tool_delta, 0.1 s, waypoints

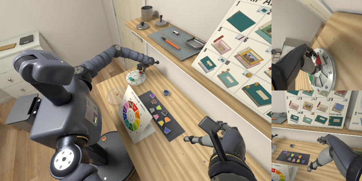R 172 389 134, -19 82 54, 94 0 34, 96, tips 15 -12 123, 21 106 124, 4 106 125, -13 107 122, -28 104 102. L -31 866 924, -32 94 -14, 41 0 -91, 16, tips 15 -26 124, 15 -69 125, 7 -45 62, -10 -43 56, -22 -42 51. Camera 915, -8 78 62, 100 10 0

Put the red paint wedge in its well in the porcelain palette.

R500500500500501500500t500500500 L503500511501517501485t501489497i501510497m500500500r500501500l501500501
